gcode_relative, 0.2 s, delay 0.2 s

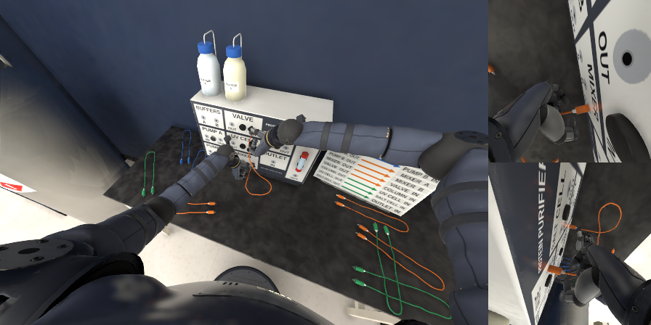R 603 87 319, 54 82 -19, -10 -16 -98, 17, tips 17 24 107, 17 69 108, 7 43 73, -10 41 63, -21 40 56. L 605 71 94, 33 -80 -50, 7 -51 86, 17, tips 16 -25 106, 17 -70 108, 6 -44 71, -10 -39 63, -22 -40 57. Base. Head 11 52. Camera 124 15 764, 61 12 -78, 19 -98 0

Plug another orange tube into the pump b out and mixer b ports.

T1 G91 G1 X-23.5 Y-40.6 Z9.4 A-0.5 B-0.5 C1.5 S21.8
T1 M100 (little) -0.4 -0.1 1.8
T2 G91 G1 X-22.5 Y33.4 Z7.2 A4.2 B-4.8 C-6.8 S20.6
